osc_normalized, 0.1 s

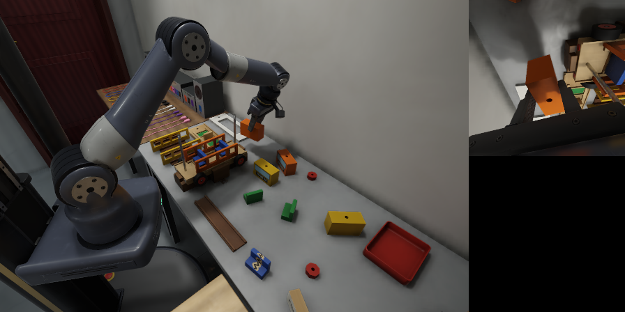R 534 339 130, -22 26 -94, -77 -64 0, 39. Base. Camera 337 -426 594, 12 78 -62, 99 -16 -2

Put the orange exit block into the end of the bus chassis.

[-0.057, -0.034, 0.137, 0.000, -0.001, -0.056, 0.46, 0.000, 0.000, 0.000]
